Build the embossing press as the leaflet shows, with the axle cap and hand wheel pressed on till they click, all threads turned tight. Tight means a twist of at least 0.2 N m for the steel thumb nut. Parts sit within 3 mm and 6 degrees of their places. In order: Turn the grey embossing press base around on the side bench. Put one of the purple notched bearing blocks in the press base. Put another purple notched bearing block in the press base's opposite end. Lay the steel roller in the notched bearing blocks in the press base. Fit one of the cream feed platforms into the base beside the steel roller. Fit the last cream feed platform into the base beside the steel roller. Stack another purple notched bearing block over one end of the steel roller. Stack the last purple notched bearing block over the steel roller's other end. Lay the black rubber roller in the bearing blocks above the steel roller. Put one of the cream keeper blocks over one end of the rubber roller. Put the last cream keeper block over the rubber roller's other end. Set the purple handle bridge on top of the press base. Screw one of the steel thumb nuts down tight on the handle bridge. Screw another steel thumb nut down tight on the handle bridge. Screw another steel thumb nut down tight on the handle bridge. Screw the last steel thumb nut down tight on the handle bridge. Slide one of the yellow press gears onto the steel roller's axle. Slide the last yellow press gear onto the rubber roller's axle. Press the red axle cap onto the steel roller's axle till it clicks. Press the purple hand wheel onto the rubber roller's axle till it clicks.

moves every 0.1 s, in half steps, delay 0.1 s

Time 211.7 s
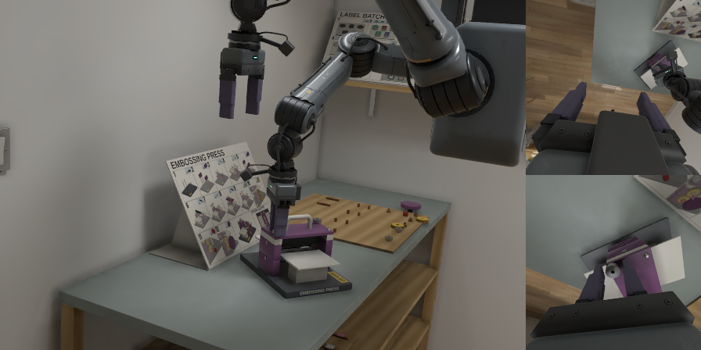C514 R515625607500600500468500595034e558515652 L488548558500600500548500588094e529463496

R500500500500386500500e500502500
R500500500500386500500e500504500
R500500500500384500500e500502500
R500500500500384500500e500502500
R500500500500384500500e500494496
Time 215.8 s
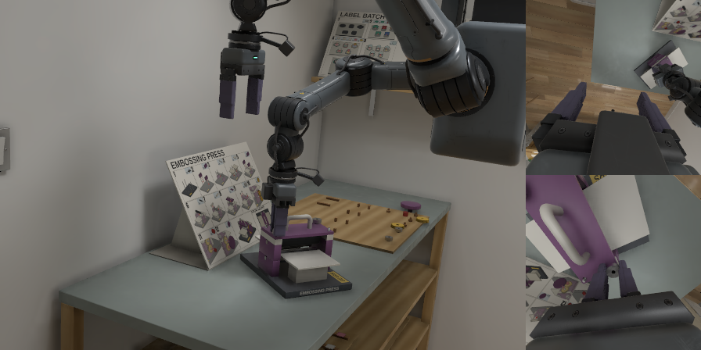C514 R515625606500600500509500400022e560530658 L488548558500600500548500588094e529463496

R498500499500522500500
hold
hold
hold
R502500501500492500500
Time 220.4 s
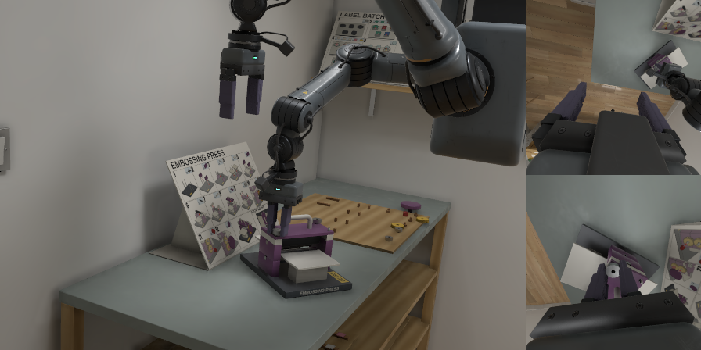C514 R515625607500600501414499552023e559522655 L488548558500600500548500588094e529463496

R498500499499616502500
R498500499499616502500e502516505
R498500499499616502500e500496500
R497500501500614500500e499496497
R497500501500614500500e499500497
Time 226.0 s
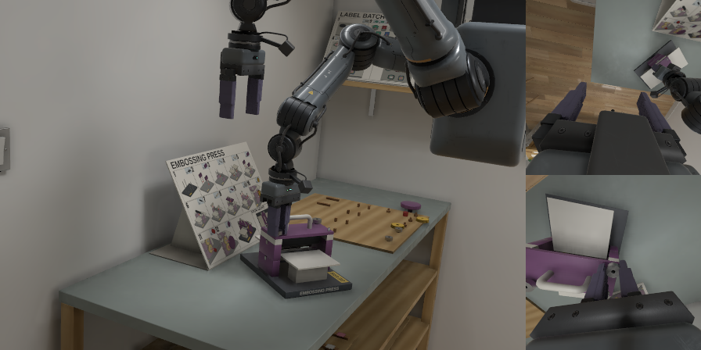C514 R515626606499600500431499428023e558510649 L488548558500600500548500588094e529463496

R500500500500590500500
R500500500500606500500
R500500500500608500500
R500500500500606500500
R500500500500602500500
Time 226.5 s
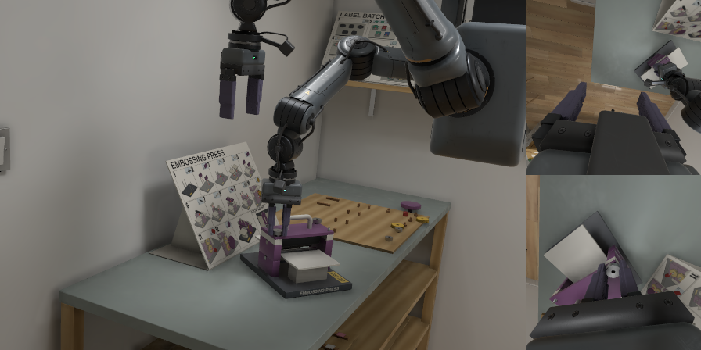C514 R515626607500600501400500504023e558517653 L488548558500600500548500588094e529463496

R500500500499576502500
R498500499499550502500
R498500499498538499500
R498500499500534500500
R498500499500534500500
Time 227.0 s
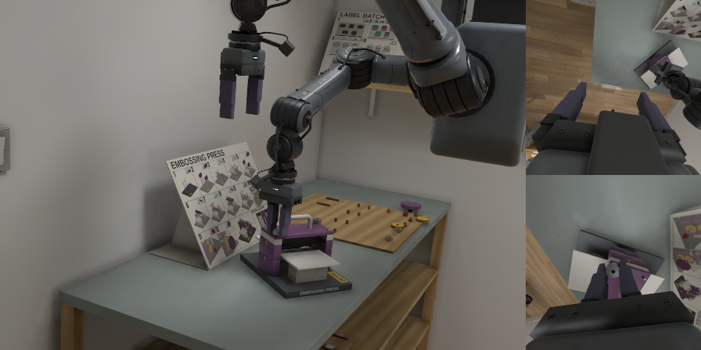C514 R515626606500600500420500560023e559524656 L488548558500600500548500588094e529463496

R498500499499536502500
R499500502499536502500
R499500502500534500500
R499500502500534500500
R499500502500536500500
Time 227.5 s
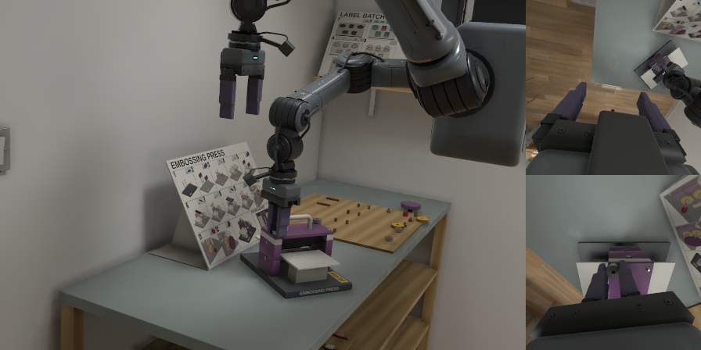C514 R515626606500600500444500583022e559527657 L488548558500600500548500588094e529463496

R499500502500536500500
R499500502500540500500e500498500
R499500502500566500500
R499500502500592500500e500498500
R500500500500604500500e497498497
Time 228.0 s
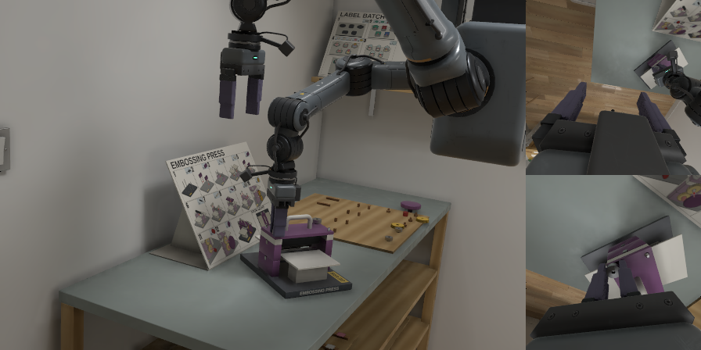C514 R515626606500600500491500600022e560529658 L488548558500600500548500588094e529463496

R500500500500602500500e502496501
R500500500500578500500
R500500500500550500500
R500500500500530500500e500500500
R500500500500518500500
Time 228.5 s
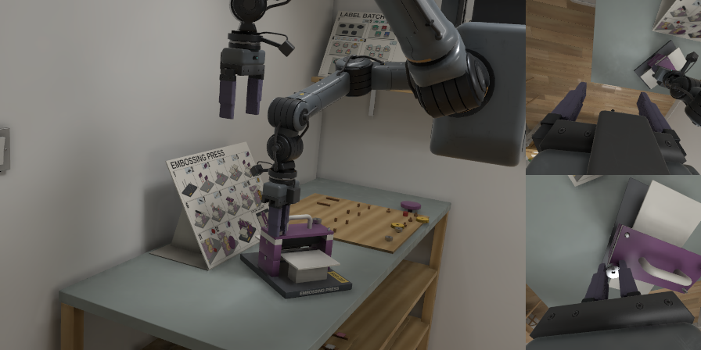C514 R515626606500600500559500581022e560529658 L488548558500600500548500588094e529463496

R500500500500514500500e499488497
R500500500500512500500
R500500500500512500500
R500500500500496500500
hold
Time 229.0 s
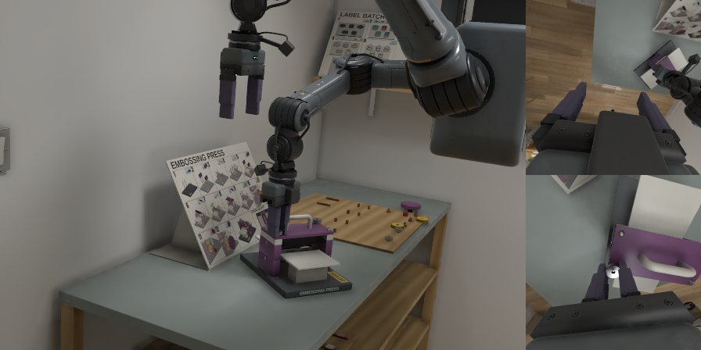C514 R515626606500600500567500574022e560528657 L488548558500600500548500588094e529463496

hold
hold
hold
R500500500500532500500
R499500502500564500500e503502503
R499498502500574500500
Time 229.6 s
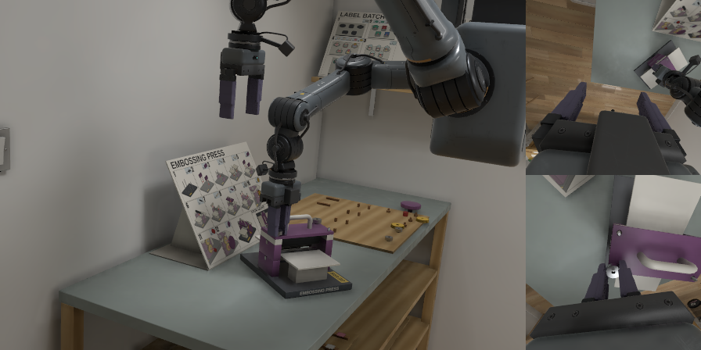C514 R515626607500600500576500564022e560528657 L488548558500600500548500588094e529463496

R499498502500570500500e498502499
R499498502500544500500
R500498500500516500500
hold
hold
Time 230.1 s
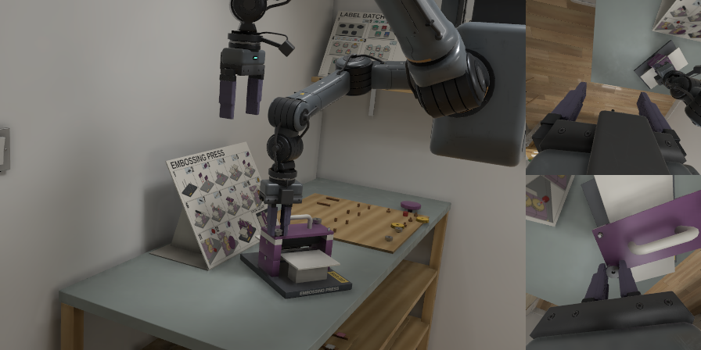C514 R515626607500600500595500530022e560528658 L488548558500600500548500588094e529463496

hold
hold
R500498500500502500500
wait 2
R500498500500528500500
R499498502500548500500e500492500
R499498502500536500500
hold
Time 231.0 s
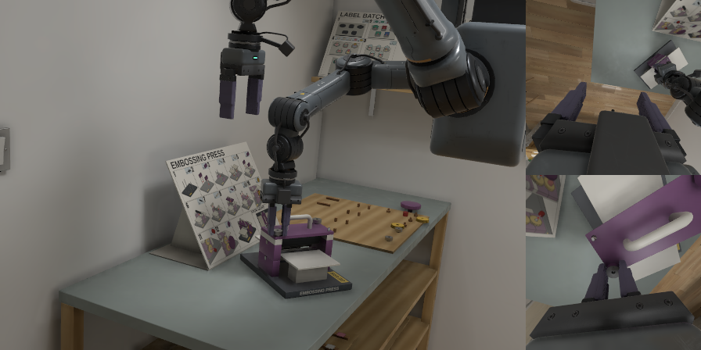C514 R515626607500600500599500513022e560528658 L488548558500600500548500588094e529463496

hold
hold
hold
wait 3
R497498501500528500500
R497498501500548500500e500502500
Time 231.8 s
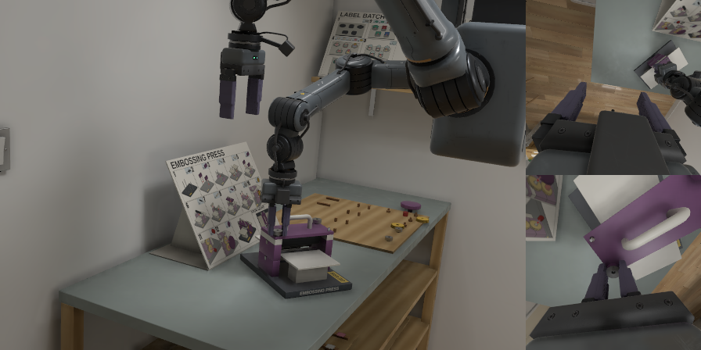C514 R515626607500600500600500505022e560528657 L488548558500600500548500588094e529463496

R497496501500536500500
R497498501500516500500
hold
hold
R498498499499502502511
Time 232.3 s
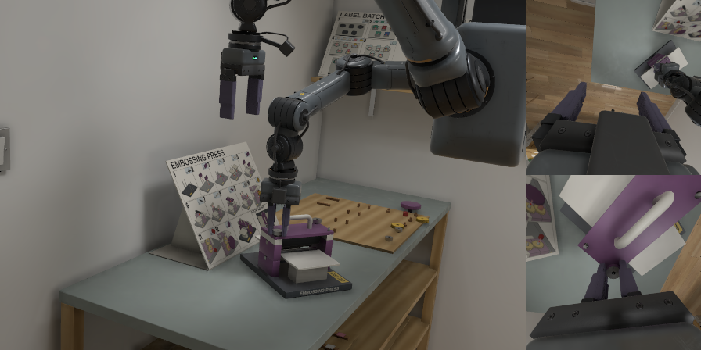C514 R515626607500600500599500484023e560528658 L488548558500600500548500588094e529463496

hold
hold
hold
hold
R500500500
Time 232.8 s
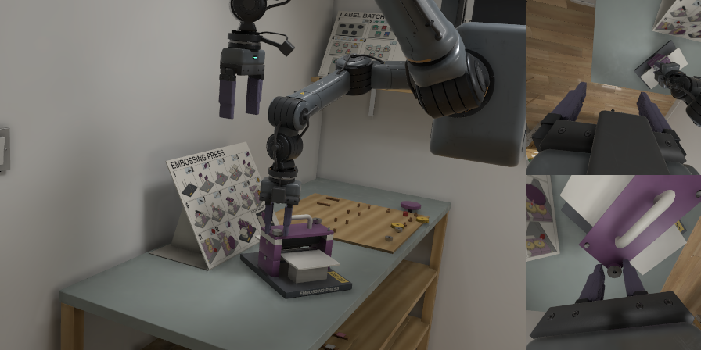C514 R515625607499600500599500484034e560528658 L488548558500600500548500588094e529463496

R500486500e498482499
R502460501500498500500e498458504
R518444519500486500500e507440527
R544444544501466498500e519438555
R565450566501448498500e535442584
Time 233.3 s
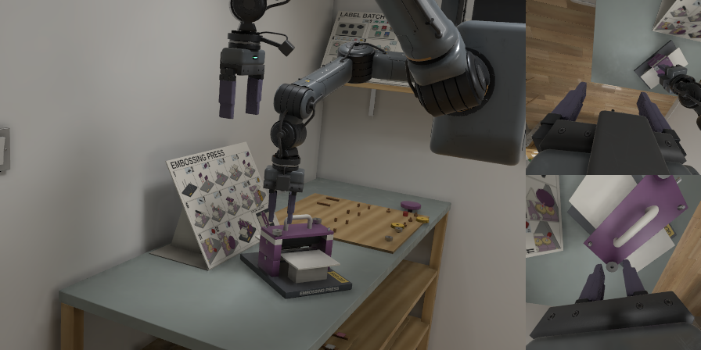C514 R518616610499600500600501492034e560520661 L488548558500600500548500588094e529463496

R579458577501436498500e548448594
R585464584500430500506e559450594
R588478588501426498500e565458590
R588494588501426498500e569472586
R587514585499426497500e571486580
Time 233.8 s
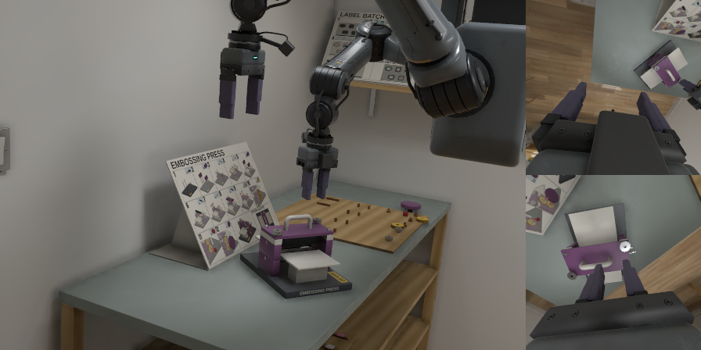C514 R540607632499600500585500553034e574506684 L488548558500600500548500588094e529463496

R587532585499428497500e571500571
R585544584500430500500e575510568
R582548581500430500500
R583550579500430500500e591542567
R580548580500430500500e609566569
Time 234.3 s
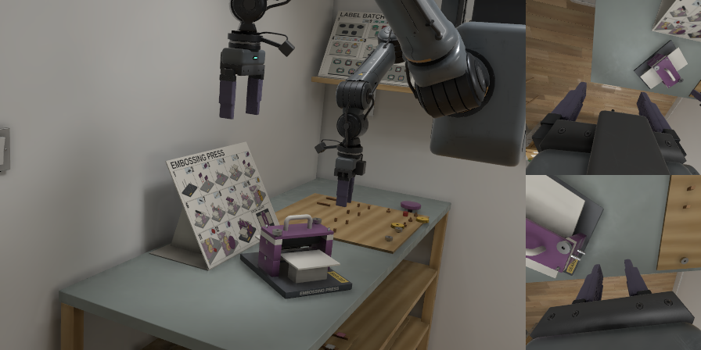C514 R564617654499600500533500594040e595506704 L488548558500600500548500588094e529463496

R584548581501430498500e625572563
R584544581500430500500e639564551
R583542583500430500500e645546534
R585540584500430500500e646536517
R584536586500430500500e645526504
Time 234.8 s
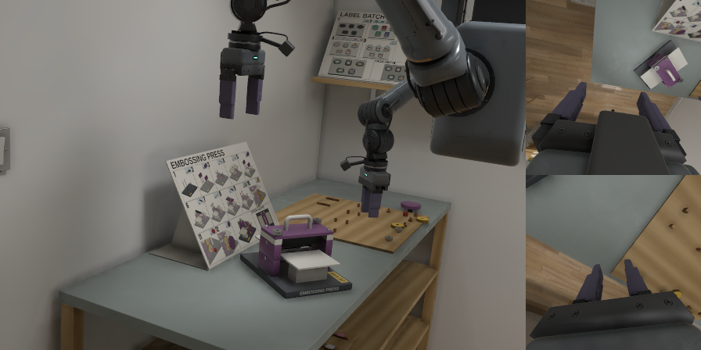C514 R587630677500600499468501595040e631523719 L488548558500600500548500588094e529463496

R582534581500432500500e633518492
R576532576502436501500e617510484
R557536558502450501500
R532542532500472500500
R510534511500490500500
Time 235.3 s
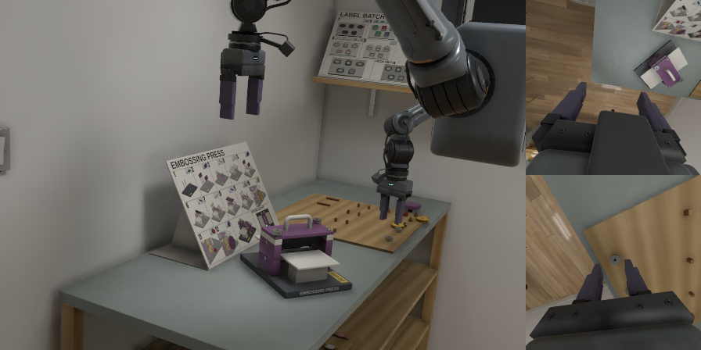C514 R607640696500600500423500564040e663528717 L489548558500600500548500588094e529464496

R501516503
hold
R500500500
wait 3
R501502498
hold
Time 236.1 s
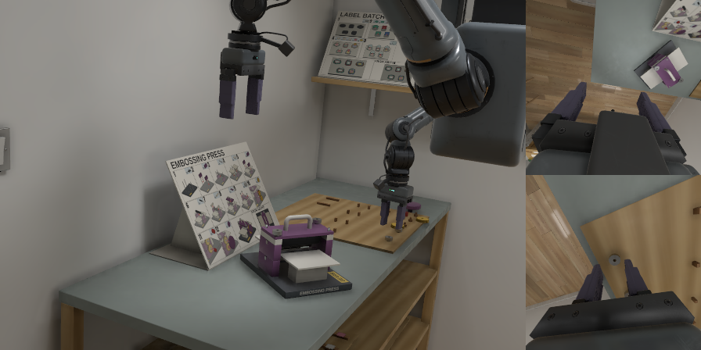C514 R607643696500600500422500563040e663529717 L488548558500600500548500588094e529463496

hold
hold
R497518503
R496536505
R497542503e479520502
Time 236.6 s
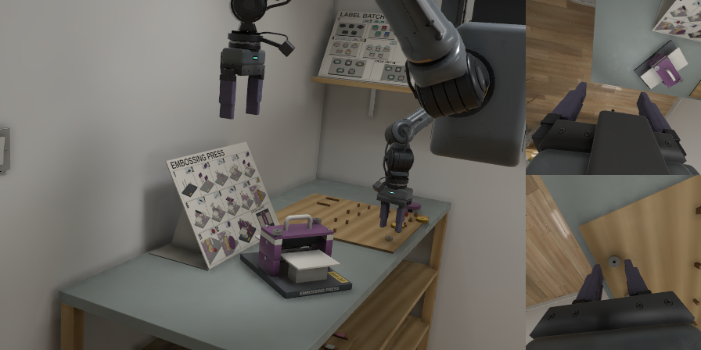C514 R607646697500600500422500563040e662529717 L488548558500600500548500588094e529463496

R499538502
R500530500
R499518502500498500460
R500510500
hold
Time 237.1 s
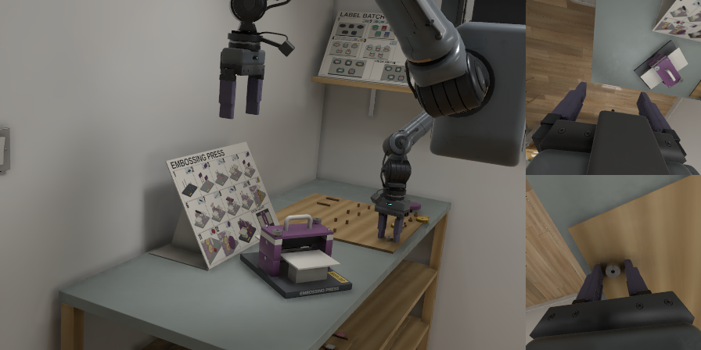C514 R607654697501600500422500562040e657533718 L488548558500600500548500588094e529463496

hold
hold
hold
R500496500
R499480497
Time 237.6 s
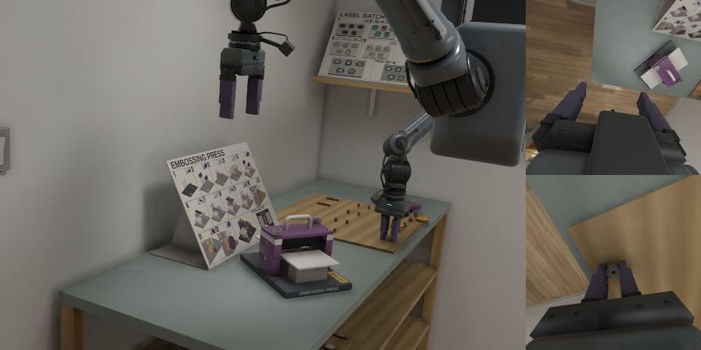C514 R607654697500600500421500562023e657533718 L488548558500600500548500588094e529463496

R493462492500496500500
R476458472500484500500
R460462447500470500500
R445466427500460500500
R436466417500454500500
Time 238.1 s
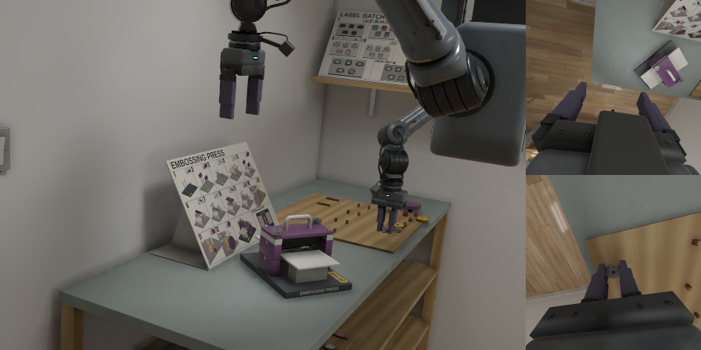C514 R602646691500600500414500552023e655532718 L488548558500600500548500588094e529463496

R434464413500452500500e387498502
R434464413500450500500e378494494
R433464415500450500500
R434464411498450499500
R434464413499452497500
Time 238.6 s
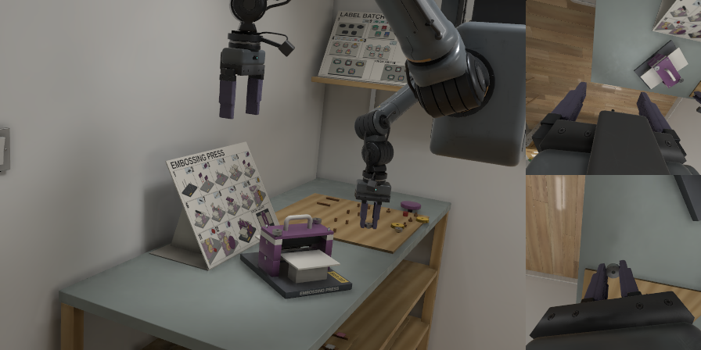C514 R584636667499600500400499508023e625532718 L488548558500600500548500588094e529463496

R434464413501452498500
R432464412500450500500e385482444
R433466411499450502500e387460434
R434464413500452500500e395452427
R435464416500452500500e413464426
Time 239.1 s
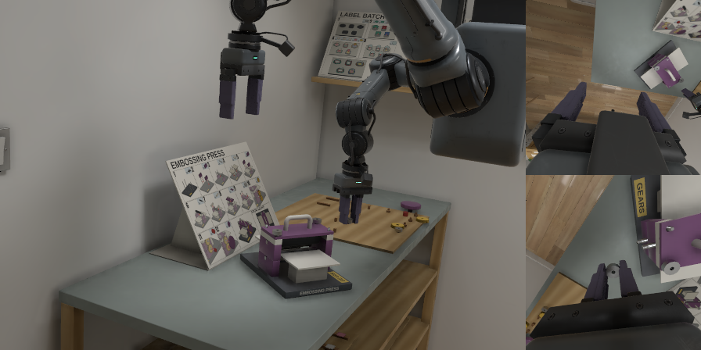C514 R565626643500600500408500461023e592527704 L488548558500600500548500588094e529463496

R437468419498456499500e426460425
R446476430498460499500e439458427
R464496453499474502500e461478450
R484516477499488502500e481502474
R494516493e493508490
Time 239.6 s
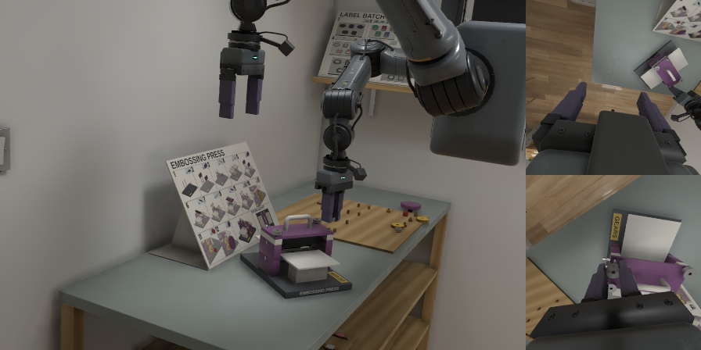C514 R549620623500600500429500429023e573517685 L488548558500600500548500588094e529463496

R498506499500498500500e499508497
hold
hold
hold
hold
hold
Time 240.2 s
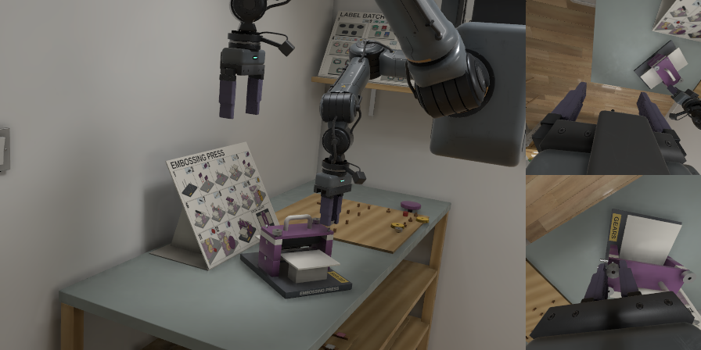C514 R549622623500600500430500428023e572519684 L488548558500600500548500588094e529463496

R502500501
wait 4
R498502499
R499504497
R501506498
R500508500
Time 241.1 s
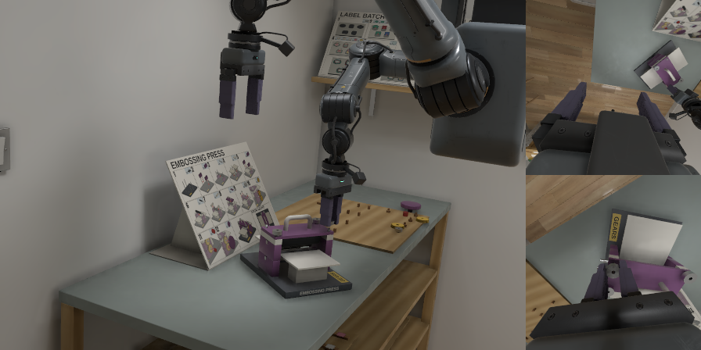C514 R549622623500600500430500428023e572519684 L488548558500600500548500588094e529463496

R500508500
R501508498
R500510500
R500508500
hold
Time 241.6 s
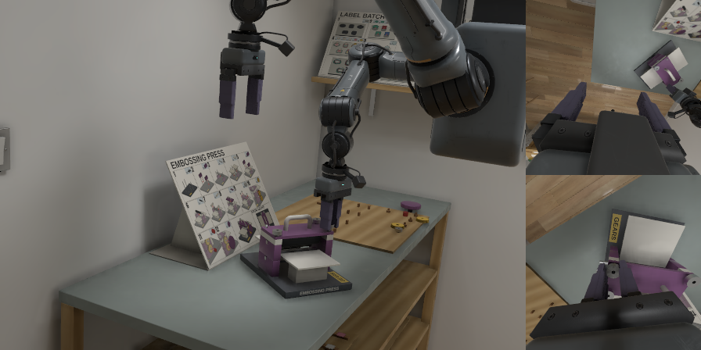C514 R549625623500600500430500428023e572521683 L488548558500600500548500588094e529463496

hold
R498500499501548503500
R498500499501596503500
R498500499499610502500
R498500499497610501500
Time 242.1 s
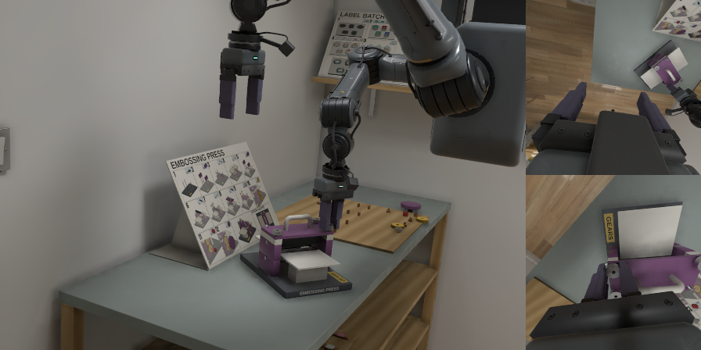C514 R549625623499600501410500457023e572523684 L488548558500600500548500588094e529463496

R498500499497612501500e499500497
R498500499500612500500
R498500499500612500500e503508503
R498500499499612502500e500498500
R497500501499612502500
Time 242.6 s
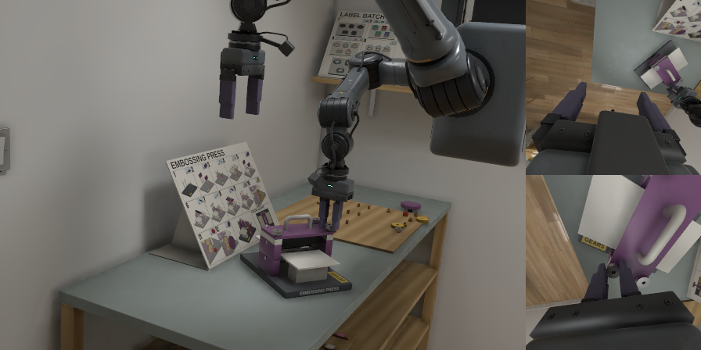C514 R549625622500600500419500558023e573526685 L488548558500600500548500588094e529463496

R498502499499612502500e500500500
R498502499502612501500e498492499
R498502499500612500500
R500502500499612502500e500500500
R500500500499612502500e497494497
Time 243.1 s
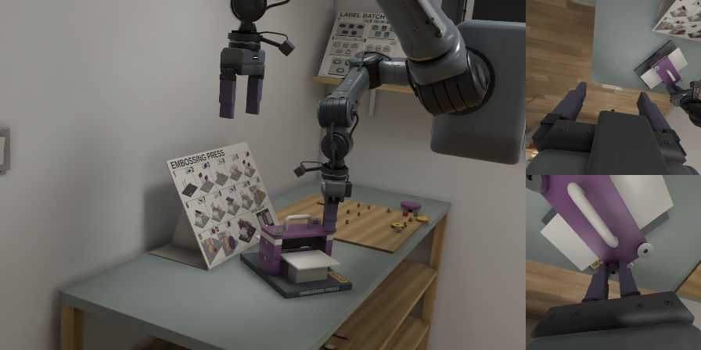C514 R549625623500600500501500600022e573527685 L488548558500600500548500588094e529463496

R500500500500612500500e500502500
R498500499500612500500e497494497
R498500499500612500500
R498500499499612502500e500498500
R498500499499612502500e497492497
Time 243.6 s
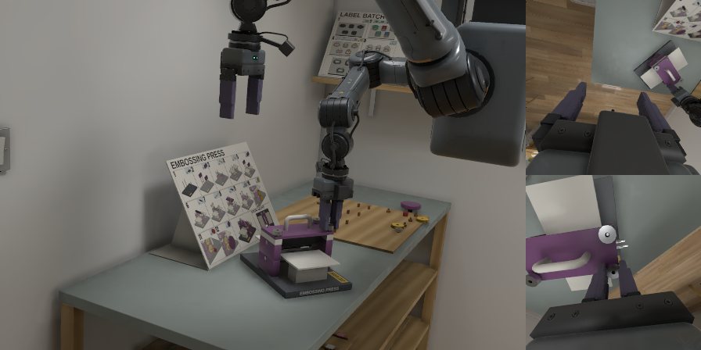C514 R549625623500600500588500547022e573526685 L488548558500600500548500588094e529463496

R498500499500612500500
R499500497499612502500e499504497
R498500499499612502500e499498497
R498500499499612502500e503506503
R498500499499612502500e500498500
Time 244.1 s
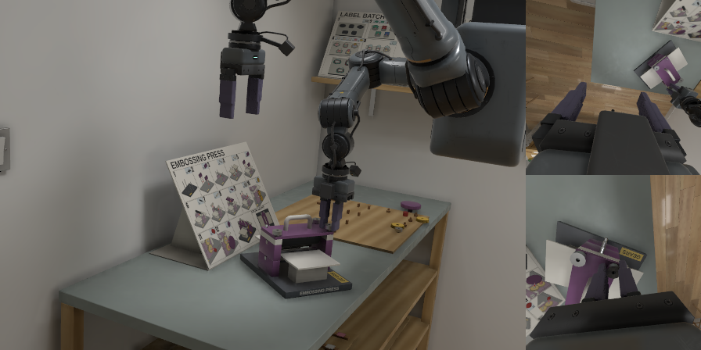C514 R549625623500600500577500437022e573526685 L488548558500600500548500588094e529463496

R498500499499612502500e500500500
R498502499500604500512
R498500499500566500500
hold
hold
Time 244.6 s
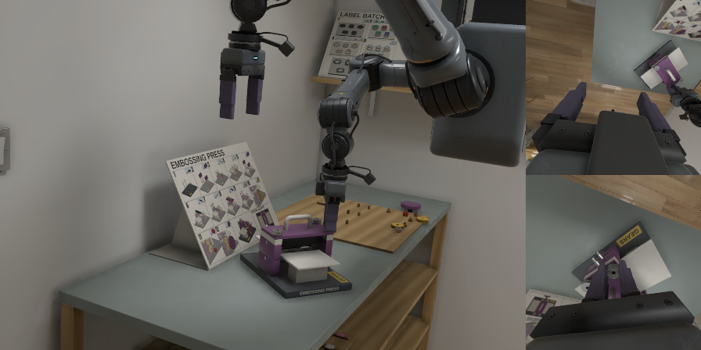C514 R549625623500600500497500400022e573528685 L488548558500600500548500588094e529463496

hold
hold
R500500500500492500500
R500500500500452500500e497488497
R500500500500408500500
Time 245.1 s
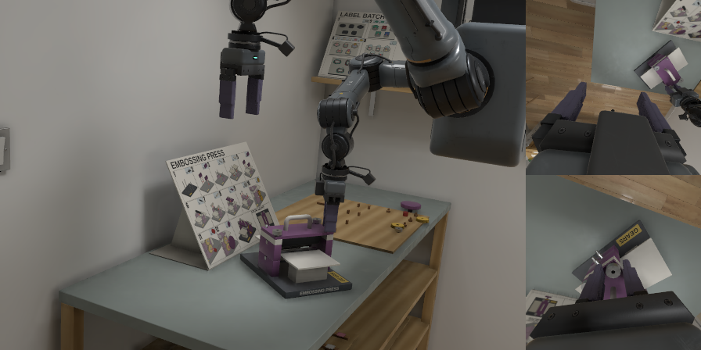C514 R549625623500600500498500400034e573528685 L488548558500600500548500588094e529463496

R500500500500388500500e491472490
R500502500500384500500
R497500501500384500500
R499500502500386500500e492466488
R500500500500386500500
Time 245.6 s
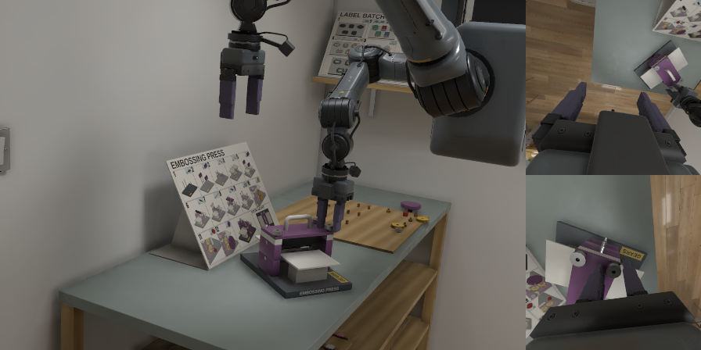C514 R549625623500600500589500454034e572522683 L488548558500600500548500588094e529463496

R498498499500386500500
R500500500500384500500
R502500501500384500500e493470482
R500500500500386500500
R500498500500386500500
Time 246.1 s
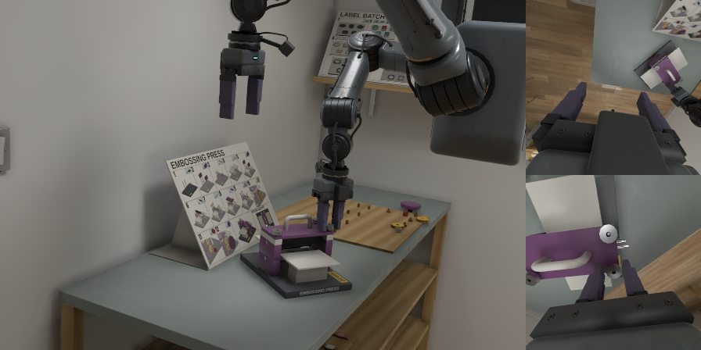C514 R549625623499600500581500558034e570513679 L488548558500600500548500588094e529463496

R500498500500384500500e494466475
R500500500502384501500
R500500500500386500500
R500500500501386498500e498492495
R500500500500384500500
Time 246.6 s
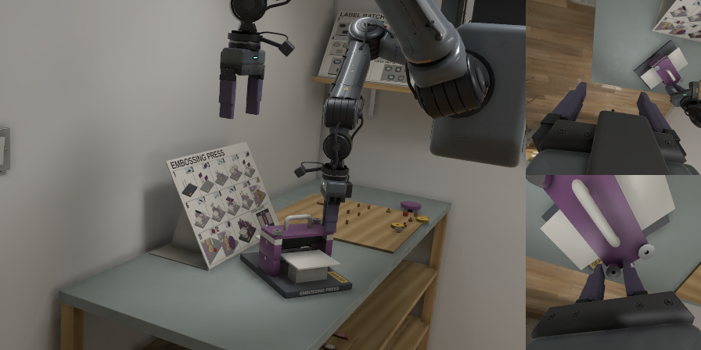C514 R549625623500600500485500599034e568505674 L488548558500600500548500588094e529464496

R500500500500384500500e501500503
R499500502500386500500e500502500
R500500500500386500500e501504503
R498500499500384500500e499498497
R500500500501384498500e500500500
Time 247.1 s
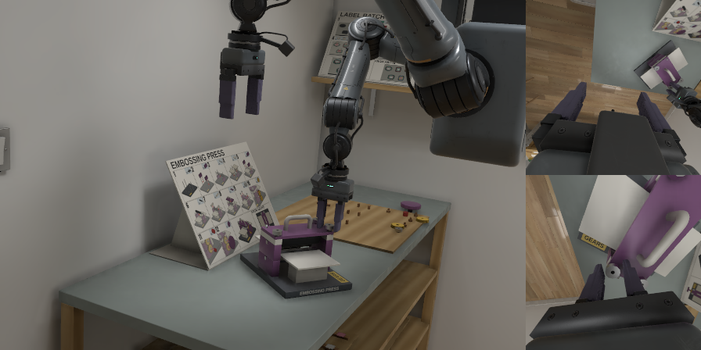C514 R549625623499600500409499542034e568504674 L488548558500600500548500588094e529463496

R500498500500386500500e500496496
R500500500500386500500e501502503
R500500500500384500500
R500500500501392498466
R500500500500434500500
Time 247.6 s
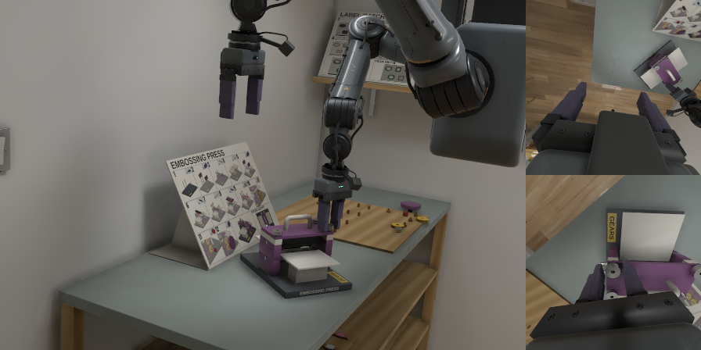C514 R549625623499600500428500430034e568504673 L488548558500600500548500588094e529464496

R500500500500478500500
hold
hold
hold
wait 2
R500500500500548500500
